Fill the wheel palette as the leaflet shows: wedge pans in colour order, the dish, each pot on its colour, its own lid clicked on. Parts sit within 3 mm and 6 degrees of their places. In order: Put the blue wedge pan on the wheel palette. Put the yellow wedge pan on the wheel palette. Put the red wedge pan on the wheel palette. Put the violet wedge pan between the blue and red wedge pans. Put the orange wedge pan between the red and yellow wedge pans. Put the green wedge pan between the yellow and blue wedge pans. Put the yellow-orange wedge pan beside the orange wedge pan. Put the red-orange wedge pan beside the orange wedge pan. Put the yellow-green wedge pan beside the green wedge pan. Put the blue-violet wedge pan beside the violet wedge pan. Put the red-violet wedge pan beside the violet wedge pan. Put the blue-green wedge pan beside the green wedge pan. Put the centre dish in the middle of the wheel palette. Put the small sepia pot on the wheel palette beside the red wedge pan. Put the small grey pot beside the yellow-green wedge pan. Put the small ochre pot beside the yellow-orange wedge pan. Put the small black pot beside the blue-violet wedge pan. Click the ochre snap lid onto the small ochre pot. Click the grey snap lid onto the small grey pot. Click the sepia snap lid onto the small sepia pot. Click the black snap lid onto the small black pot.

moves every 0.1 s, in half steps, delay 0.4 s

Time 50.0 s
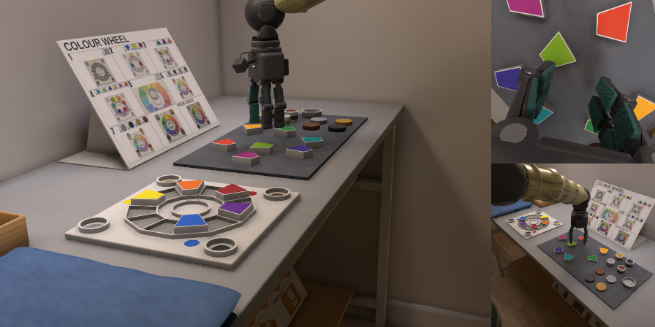C517 R513568551499600499461500592058e623463544

R516518534
R505520512
R500514503
R498504499502500501500
hold
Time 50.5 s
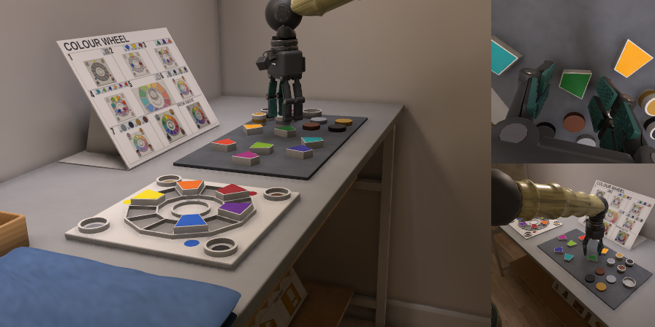C517 R524570573500600499455501589058e633470547

hold
hold
hold
R503508497
R503518497
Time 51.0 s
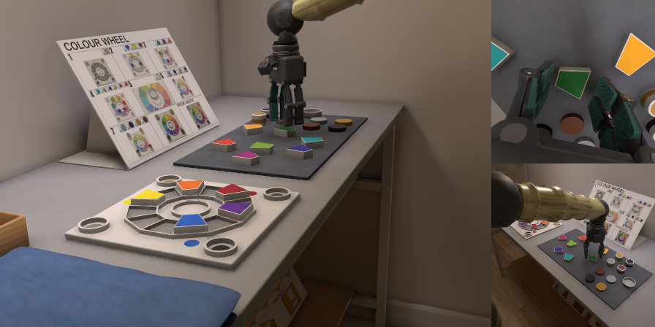C517 R524573574500600500455500589058e633471548

R503522497
R501518498
R501510498
hold
hold
hold
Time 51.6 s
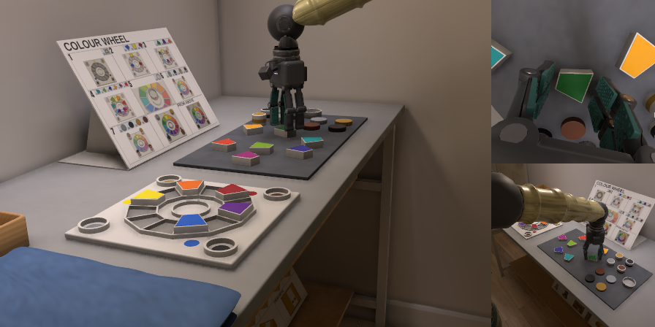C517 R525577574500600500455500589058e633472548

R498498499500500500478
hold
hold
hold
R500488497
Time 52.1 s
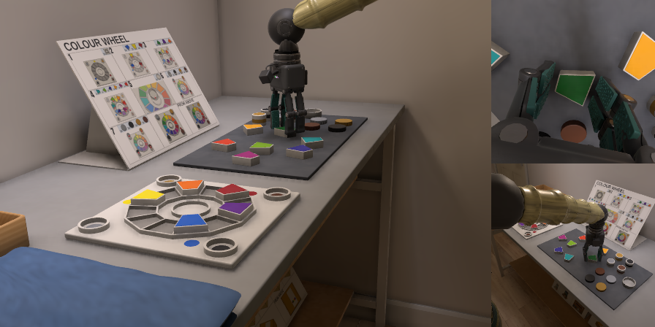C517 R525578574500600500455500589054e632472548

R500468497
R493452484500498500490e507486495
R483444460498494499500e499484494
R469452433500484497500e486476491
R456464409501470498500e469472490
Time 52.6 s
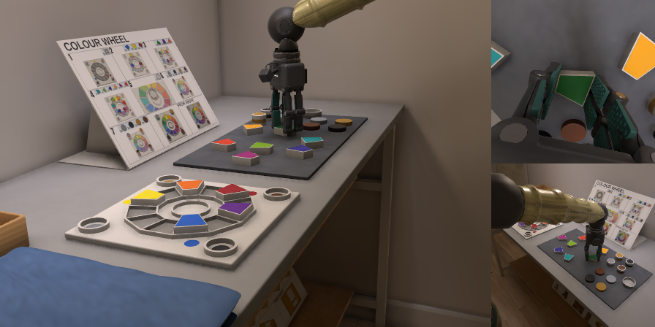C517 R525575574500600500455500589043e633471548

R448480393500460500500e458474488
R447490389500456500500e452478489
R448496387499454502500e446484490
R448500387497454500500e438484488
R446500386498454499500e433486487
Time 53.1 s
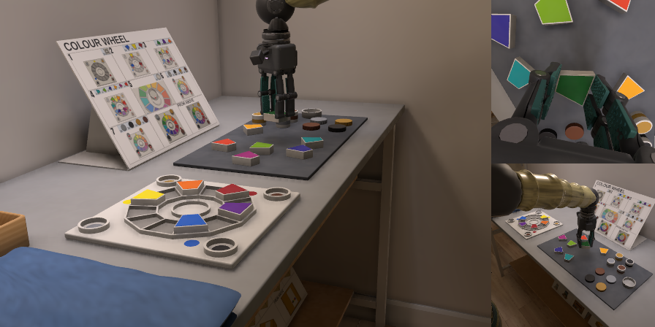C517 R517564557501600500441500581043e630466546

R445498387500454500500e430488484
R447500389499454502500e430488481
R448500387499454502500e425490477
R448500387497454500500e422492475
R447500389497454500500e420494471
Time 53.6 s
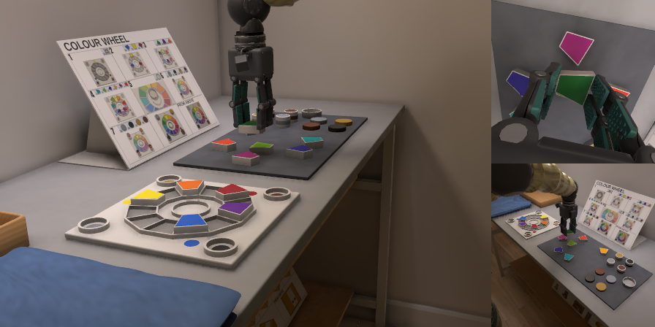C517 R503564527501600501412501548043e614461542

R447500389500454500500e417496468
R447500389500456500500e417500465
R445498387499456502500e418498461
R447500389499454502500e418502458
R447500389499454502500e418506455
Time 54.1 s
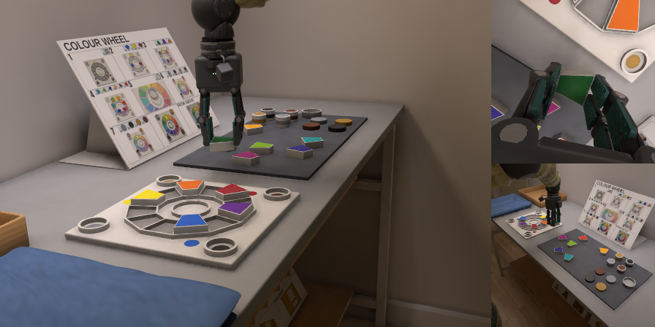C517 R488564496501600500400501506043e593458535

R447502389499454502500e417510453
R448504393499458502500e420512450
R453510399500464500500e423516449
R461518416500474500500
R470526436499486502500
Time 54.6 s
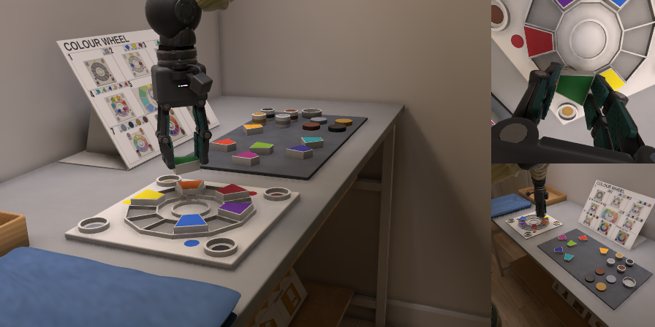C517 R472564462500600501409501459043e565458521

R480528458499494502500
R491528480
R497522495
R500514500e498514506
R500508500e501510506
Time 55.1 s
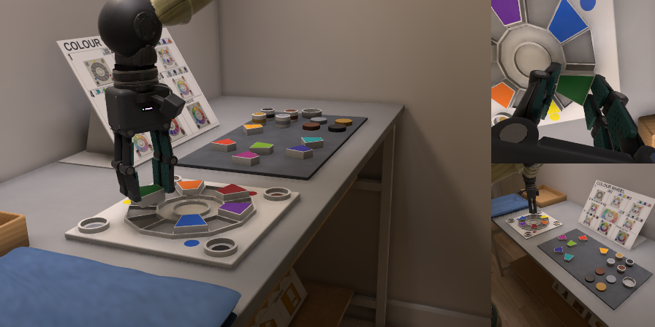C517 R462569442501600501419501441043e549461510

hold
R500500500
hold
hold
hold
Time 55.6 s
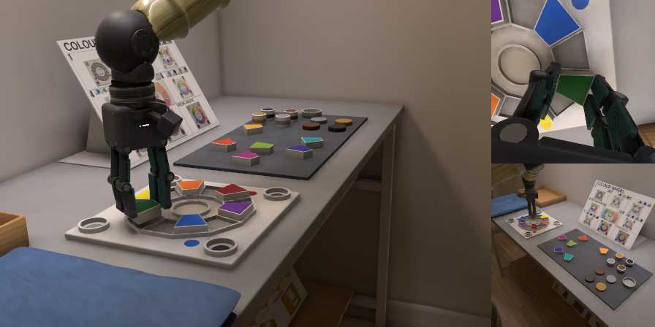C517 R461573441500600500419500441043e546465509

hold
R502500504
R502502510
R502504510499498502500
R502508504
R501510498500500500500
R500510497
R498508499
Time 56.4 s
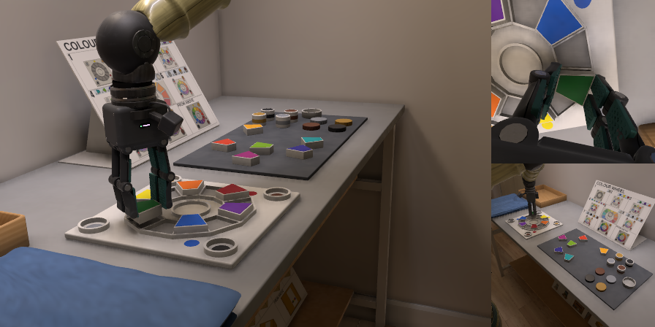C517 R462573442500600501419500441043e547465509

R500508500
R500508500
hold
hold
hold
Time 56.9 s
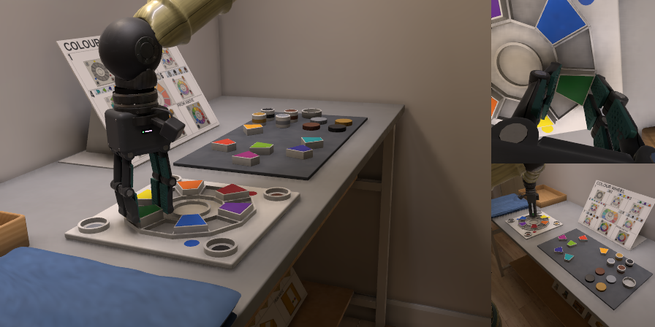C517 R462576442500600500420500440043e546466510

hold
R500500500500500500515
hold
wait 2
R500490500
R500472500
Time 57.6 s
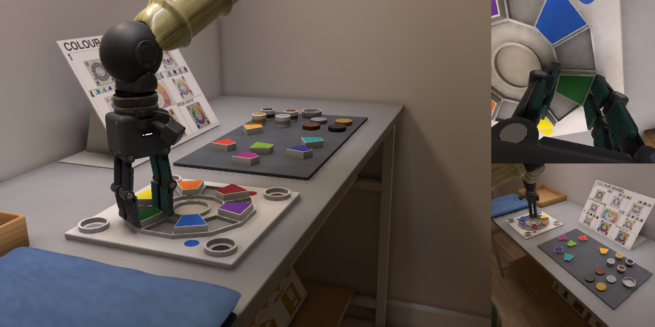C517 R462577442500600500420500440050e546466510

R504460511e518484510
R512460536500502500500e532486524
R521468566502504501500e550484536
R529478594504506501500e563486546
R533486610506508502500e572490551
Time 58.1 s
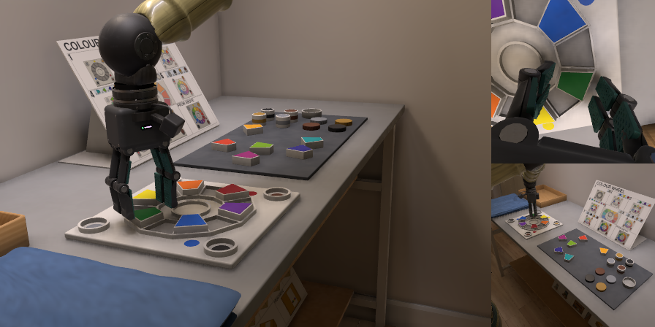C517 R462573443500600500420500440058e547465510

R532492615506510505500e574488548
R534498616507512504500e574492545
R534498616507512504500e571498543
R534498619509512505500e571500540
R536500617509512505500e569502536
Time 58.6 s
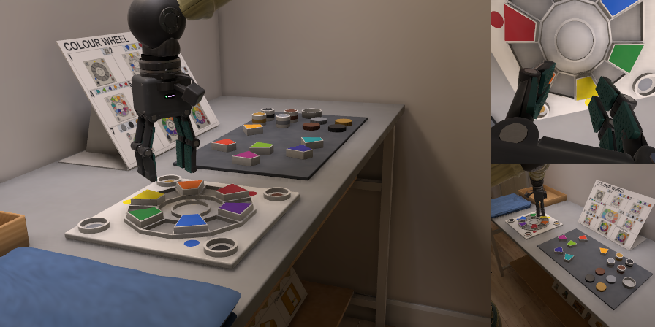C517 R469566466498600503417500445058e562461520

R534500616509512502500e569502533
R534498616509512502500e564506529
R534498616509512502500e564504527
R536500617510512503500e562508525
R534498616510512503500e559510523
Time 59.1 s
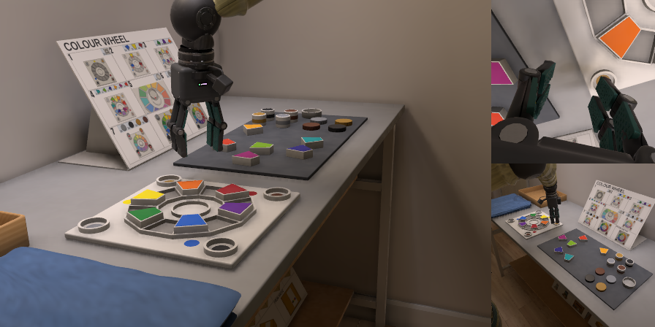C517 R479566501494599511410500455058e586461534

R532498615509512502500e556510520
R534500616509512502500e550510518
R534500616509512502500e548512517
R534500616510510503500e545514514
R533500618510512503500e541514513
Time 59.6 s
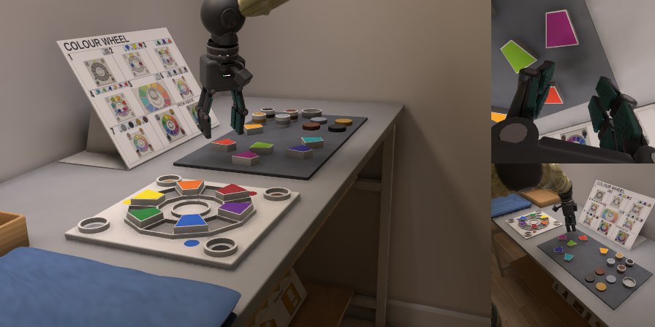C517 R488566530493598518406500465058e600463540

R532500612509512502500e535514511
R530502605507508501500e528514510
R526504591507506501500e522514508
R521508572e515514507
R515514548
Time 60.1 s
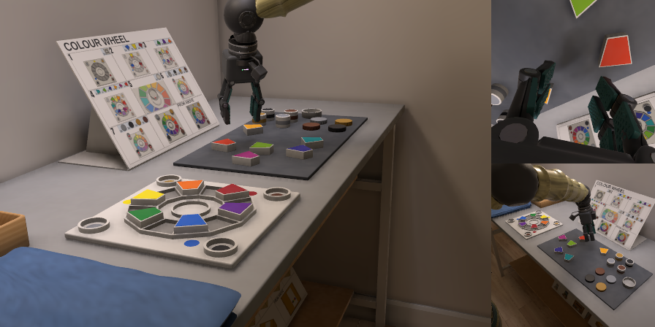C517 R499567566493596527403500477058e615468545

R507520524
R502518507
R498508499
hold
hold
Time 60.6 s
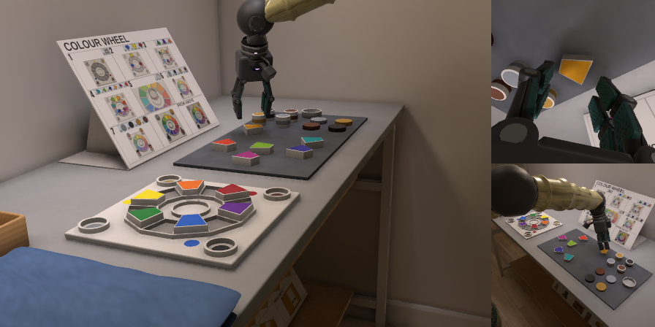C517 R504570583494595530402500479058e618472547

hold
R499508502
R499516504
R500520503500502500500
R502518501
R500510500
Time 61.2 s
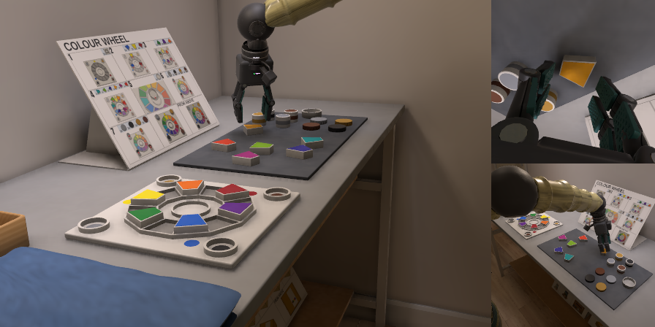C517 R504572583494595530402500479058e617472547

hold
hold
hold
R501500498500500500478
hold
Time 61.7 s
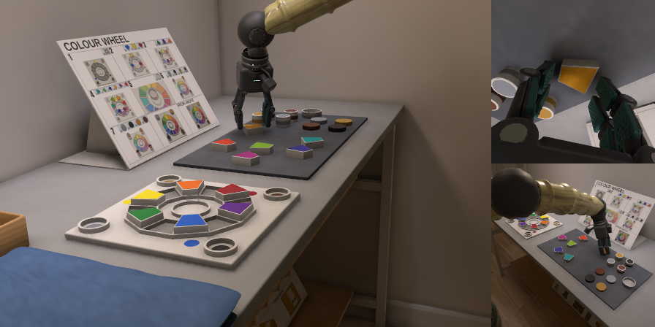C517 R504576584494595530402500480058e616474547

hold
R498498499
R498488499
R500468497e513496500
R496452483502502501490
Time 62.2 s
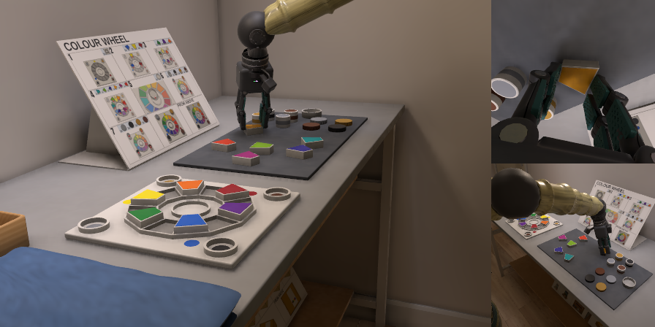C517 R504576584494595530402500480043e616474547

R488446461500506500500
R477450434500514500500
R468464406500524500500e461464481
R464478390500532500500e444466477
R463490384498536499500e434468474
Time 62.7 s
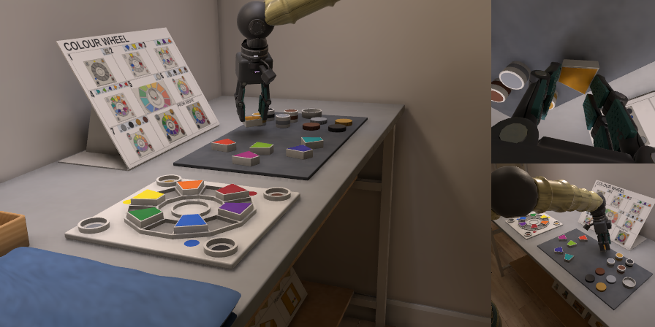C517 R503567581494595530402499482043e617470546

R463496384498538499500e426470470
R463498384498538499500e423474468
R462500383498536499500e420478465
R462500383500536500500e418480461
R463500384500536500500e421482458
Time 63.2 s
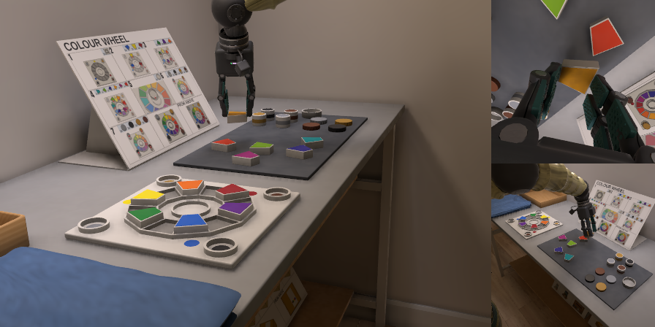C517 R494562555502595531400499508043e607462541

R463498381500538500500e420484455
R462498383500538500500e422488454
R460500384498536499500e421490451
R462502386498536499500e424492448
R463500384500536500500e427494447
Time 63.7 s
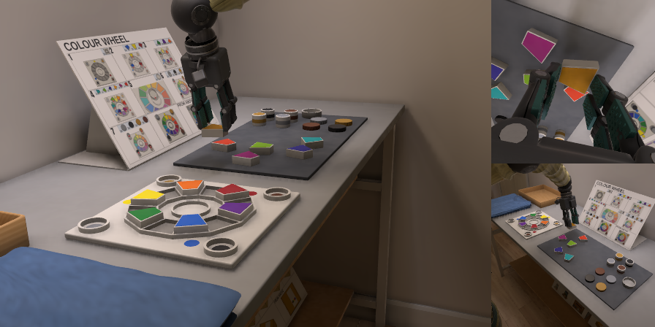C517 R483562520513595528411499545043e581455528

R465504388500534500500e431500448
R466506397499530502500e437502451
R472512412499524502500e448506457
R478518430499514502500e455510466
R484522453498508499500e469512477
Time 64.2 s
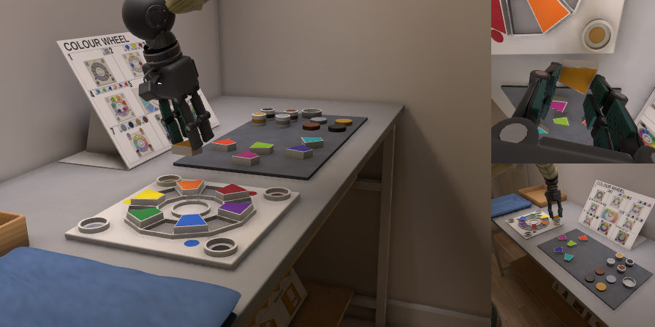C517 R473562491522595523429499570043e563453517

R492522475e480512489
R498520490499500502500e491512498
R500514497e496508502
R500508500
hold
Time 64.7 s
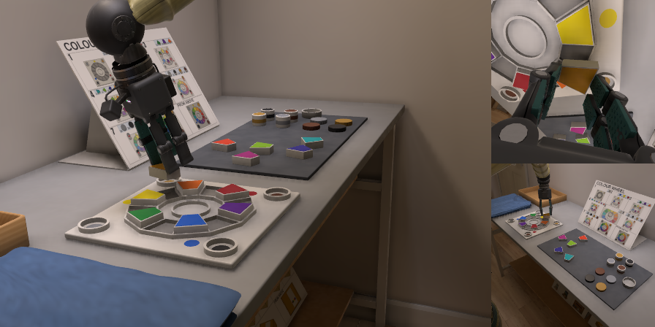C517 R467567472526595519441500581043e548455505

hold
hold
R501498498
R502502494
R502504491
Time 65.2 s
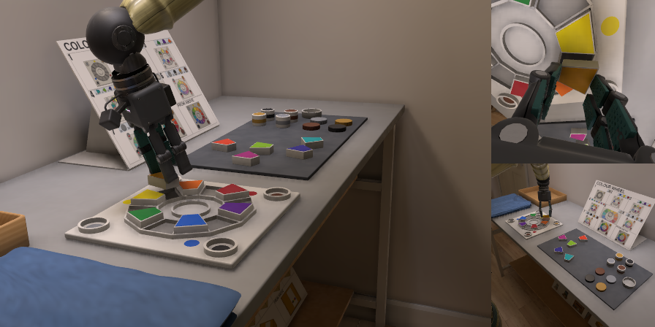C517 R467569471525595518441500581043e548456505

R501508496
R501508498
R500508500
R500508500
R498510499
R498510499
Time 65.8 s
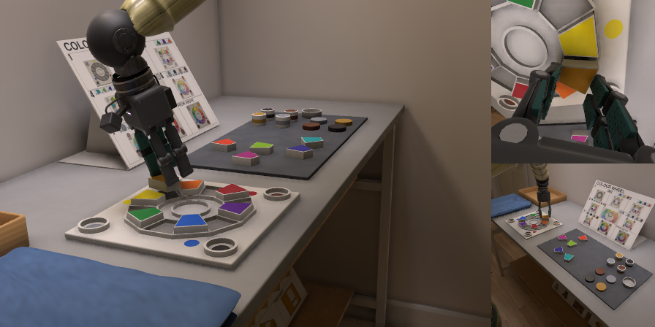C517 R467571470525595518441500581043e547457505

R500508500
R501508498
R501508498
R500508500
hold
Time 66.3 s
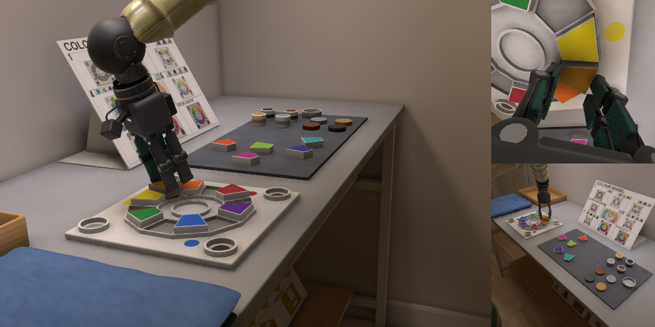C517 R467573470525595518441500581043e546458505

hold
hold
R500500500501500498515
hold
hold
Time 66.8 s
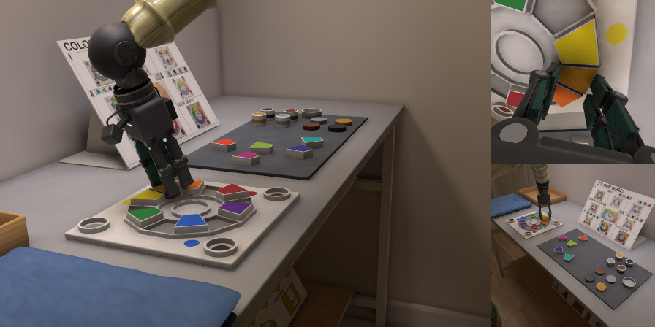C517 R467575470525595518441500581043e546459505

R501498498
R501488498
R500472500e512492507
R506462515
R513466541
R520474571
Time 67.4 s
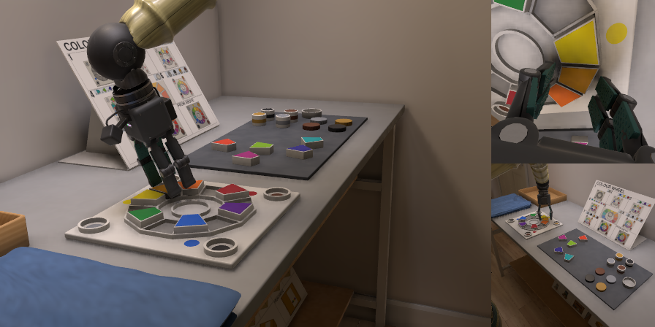C517 R467575470525595519441500581058e546459504

R526484597500498500500e556496549
R532490615500496500500e564504558
R536494620500496500500e565504553
R536496620500496500500e563506549
R535498622500496500500e560510547
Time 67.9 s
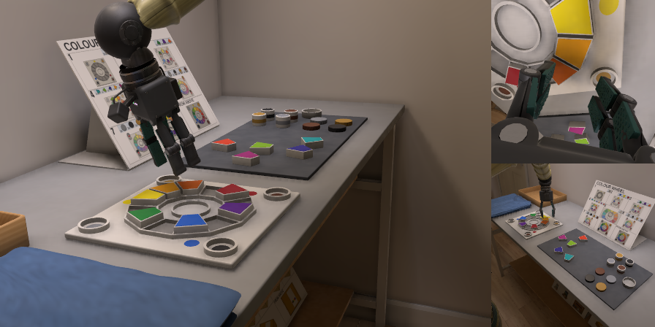C517 R470567479525595519441500581058e553455509

R535500622500496500500e557512541
R535502622501496498500e553514539
R532502615503496500500e549516535
R530504602503496500500e543516530
R525508586
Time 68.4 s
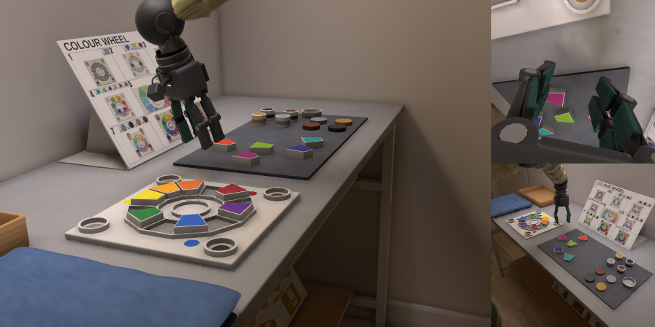C517 R479566511524595519438500578058e570457524

R520510571500498500500
R513514547
R506520521
R501518506
hold
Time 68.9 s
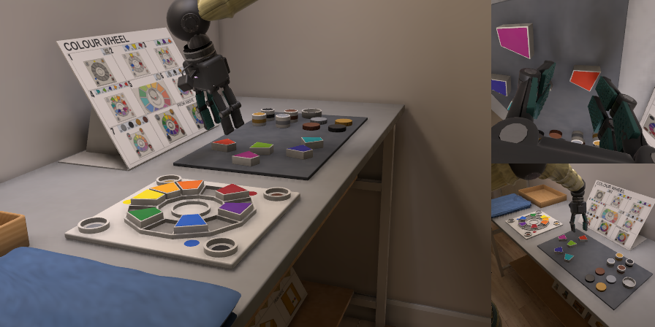C517 R488567543524595520435500576058e584462534

hold
hold
hold
R498504496
R498510493
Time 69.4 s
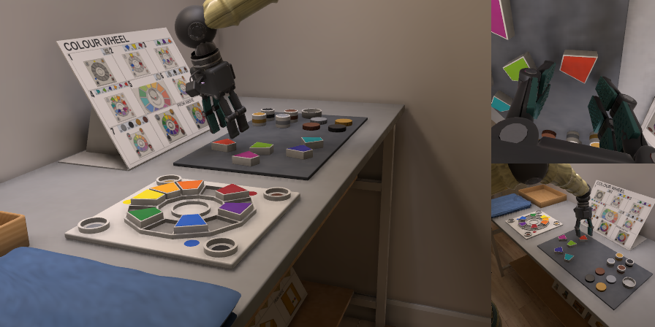C517 R490571548524595520435500576058e584463534

R498514493e497510503
R498516496e496514505
R498518499
R498514499
hold
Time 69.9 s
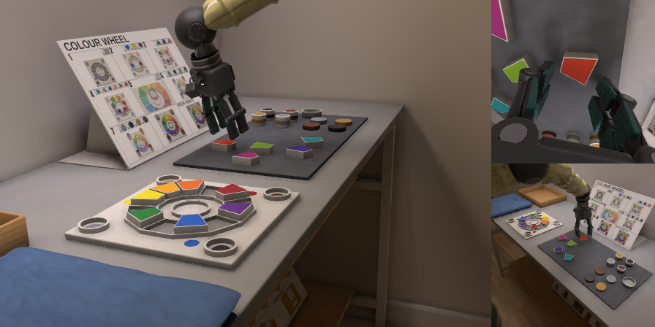C517 R489572548524595520435500576058e583464534

hold
hold
hold
R500500500500500500478
hold
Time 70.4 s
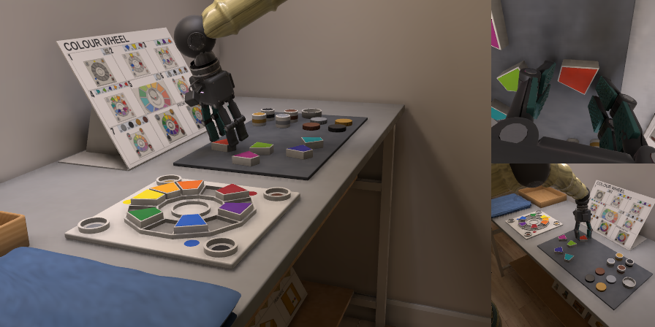C517 R489576547524595520435500576058e582466535

hold
hold
R500496497
R500480497502500501500
R499462494502500501490
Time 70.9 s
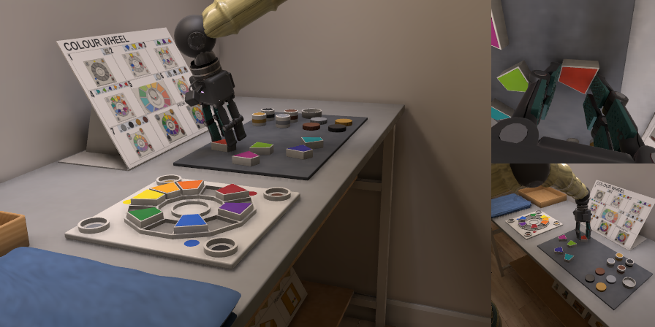C517 R489576547524595520435500576043e582466535

R500450474500508500500
R499448450500518500500e502472488
R498458421500532500500e490472481
R498470395498546499500e481472476
R497482384500554497500e470476473
R495492380498556499500e468480473
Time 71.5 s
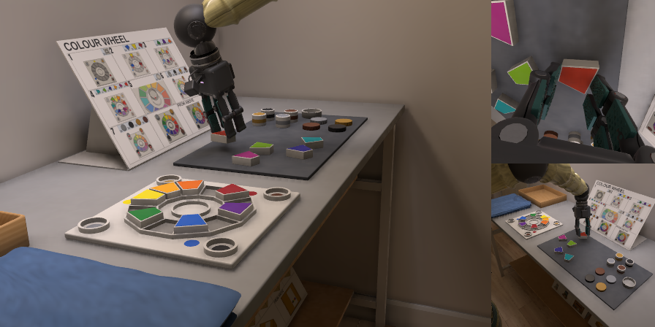C517 R489568543524595520438499579043e584460533

R498500379498554499500e470482473
R498500379498554499500e472482474
R497500378500556500500e472482474
R497502381500554500500e473482473
R496506388497550500500e475484474
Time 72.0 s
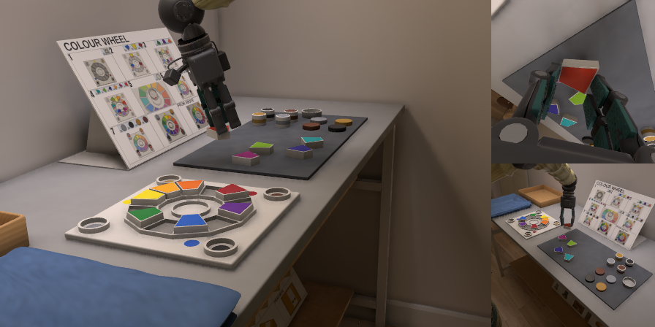C517 R488562514530595508479499598043e577453525

R496510401497546500500e478488477
R498516421497534500500e478494482
R498522439497520500500e480500486
R499524463e484506492
R500522484500504500500e488510498
